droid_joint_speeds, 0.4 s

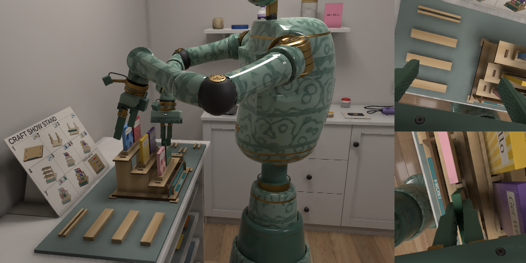R joints 80 29 -100 107 -128 73 -13, 408 -41 166, 8 27 -96, 96 -27 0, 10. L joints 78 41 -71 101 -145 105 8, 532 186 299, 32 -9 -94, -26 -97 0, 108. Torso joints 439. Base. Camera 418 1273 636, -9 -95 -31, -99 10 -2

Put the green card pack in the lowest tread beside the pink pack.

[-0.05, -0.01, -0.02, -0.04, -0.03, -0.04, 0.00, 1.00, 0.00, 0.00, 0.00, 0.00, 0.00, 0.00, 0.00, 0.02, 0.000, 0.000, 0.000, 0.000]
